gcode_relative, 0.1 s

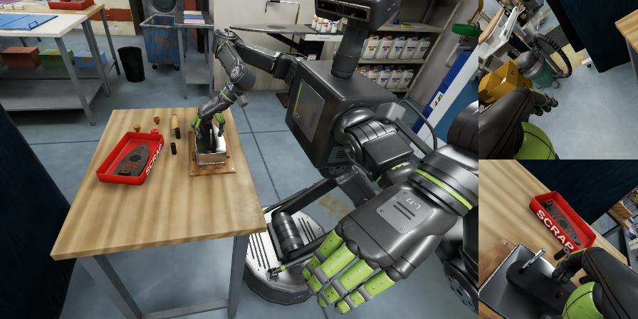R 396 -84 934, 1 -1 -100, 100 -1 1, 53, tips 15 12 125, 24 79 125, 6 80 125, -10 40 65, -21 39 60. L 269 480 1099, 1 0 -100, -97 -26 -1, 96, tips 15 12 123, 21 -106 124, 4 -106 125, -13 -107 122, -28 -104 102. Base. Camera 462 596 1406, -20 -73 -65, -98 20 6

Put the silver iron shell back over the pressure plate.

T1 G91 G1 X-0.2 Y0.3 Z2.4 A0.0 B0.0 C0.0 S47.4
